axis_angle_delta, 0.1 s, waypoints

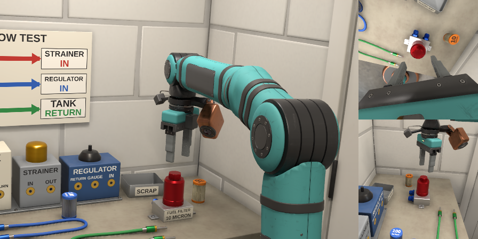R 673 -128 173, 0 0 -100, 45 -89 0, 64. Camera -510 595 580, 83 -51 -22, -51 -86 7

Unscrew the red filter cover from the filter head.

position: 0.0 0.0 -0.7; rotation: 0.91 0.07 0.41 0.3; gripper: 5.0
